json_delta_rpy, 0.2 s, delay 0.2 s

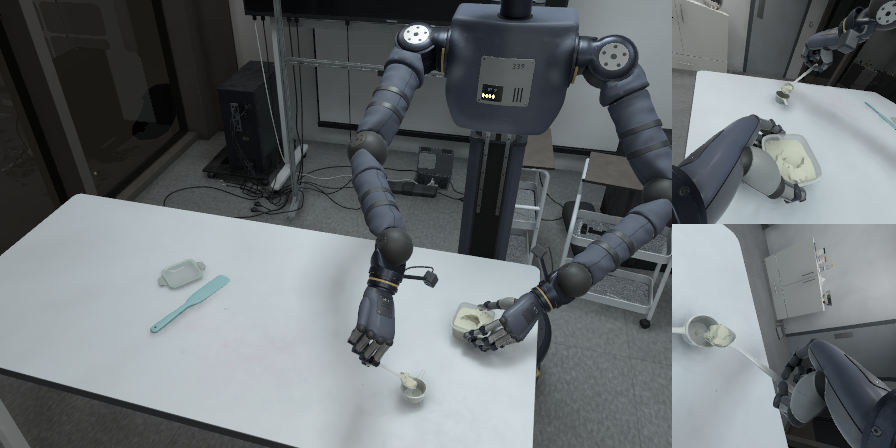R 789 -181 118, 29 -46 -84, 89 46 6, 0, tips 18 36 107, 19 53 108, 6 43 69, -10 41 61, -21 40 55. L 553 22 35, -12 -81 -57, -99 15 0, 81, tips 16 2 125, 21 -96 126, 4 -92 125, -12 -90 121, -27 -89 109. Camera 1486 27 964, -76 -27 -59, -30 95 -4

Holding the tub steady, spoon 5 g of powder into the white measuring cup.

{"right": {"position": {"x": 1.0, "y": 2.0, "z": 1.9}, "rotation": {"roll": -1.1, "pitch": -0.6, "yaw": 0.7}}, "left": {"grip": 0.69}}
